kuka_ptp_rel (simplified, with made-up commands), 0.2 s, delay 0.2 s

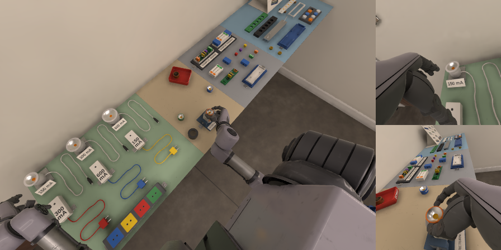R joints -32 1 120 -46 -56 130, 338 -374 96, 74 0 -67, -8 -99 -9, 23, tips 17 20 124, 23 71 125, 5 45 63, -12 43 55, -28 40 51. L joints 17 18 96 2 -69 31, 589 419 157, 19 -3 -98, -88 -46 -15, 96, tips 15 12 123, 26 -105 124, 5 -106 125, -16 -106 122, -40 -102 103. Torso joints 506. Base. Camera 198 -41 793, 24 -27 -93, -74 -67 0

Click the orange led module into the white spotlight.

R: PTP_REL {A1 -1.40, A2 0.05, A3 3.73, A4 1.32, A5 -1.29, A6 -2.36}
R: GRIP(38.2)
R: SET_thumb({thumb_x -0.8, thumb_y -3.5, thumb_z 0.0})
R: SET_index({index_x 0.1, index_y 3.6, index_z 0.8})
R: SET_middle({middle_x 0.0, middle_y 1.0, middle_z 3.0})
R: SET_ring({ring_x 0.0, ring_y -1.3, ring_z 4.7})
R: SET_little({little_x 1.1, little_y -2.3, little_z 4.5})
L: PTP_REL {A1 -0.05, A2 0.00, A3 0.04, A4 -0.01, A5 0.00, A6 0.01}
